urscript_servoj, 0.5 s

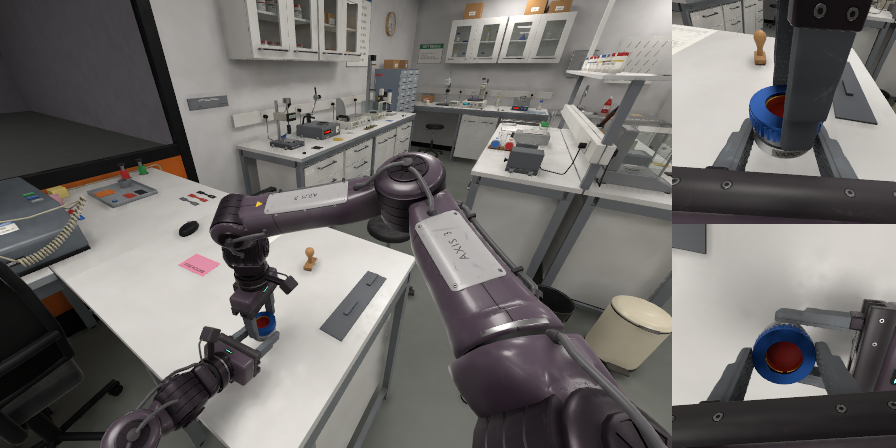R joints 110 31 -119 84 -73 18 109, 556 -194 99, 1 0 -100, -54 84 0, 60. L joints 32 10 -50 81 -28 -9 -150, 556 -191 61, 39 -88 -28, -91 -41 1, 55. Torso joints 770. Base. Camera 127 -59 605, 66 -55 -51, -64 -77 0
servoj([1.9172, 0.5367, -2.0733, 1.4634, -1.2786, 0.3180, 1.9007]) # right
rq_move(115) # right
servoj([0.5600, 0.1691, -0.8710, 1.4075, -0.4886, -0.1518, -2.6095]) # left
rq_move(128) # left
set_torso([0.770])
set_base([0.000, 0.000, 0.0000])

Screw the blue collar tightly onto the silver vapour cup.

servoj([1.8867, 0.5427, -2.0206, 1.4446, -1.3234, 0.2970, 2.6398]) # right
rq_move(82) # right
servoj([0.5584, 0.1685, -0.8729, 1.4076, -0.4820, -0.1483, -2.6166]) # left
rq_move(165) # left
set_base([0.000, 0.000, 0.0001])
